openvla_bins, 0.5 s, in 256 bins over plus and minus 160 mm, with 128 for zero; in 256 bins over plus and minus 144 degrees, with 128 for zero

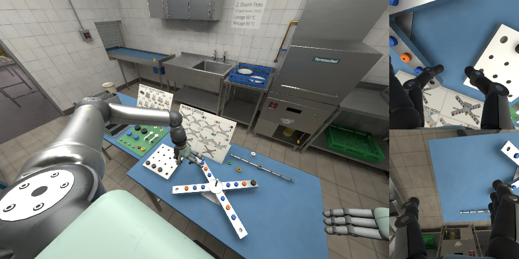R 451 291 345, 0 73 69, -86 -34 37, 126, tips 0 -75 145, 23 74 147, 0 74 147, -23 74 147. L -55 191 765, 10 73 67, -97 -6 22, 37, tips 0 28 145, 23 -102 129, 0 -26 146, -23 -103 129. Base. Head 30 43. Camera 784, 0 -73 -69

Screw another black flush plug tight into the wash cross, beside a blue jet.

128 128 128 128 128 128 255 128 128 128 128 128 128 128 128 128 128 128 128 30 141 143 128 120 120 77 128 128 128 128 128 128 128 128 128 128 128 128 128 128 128 128 128
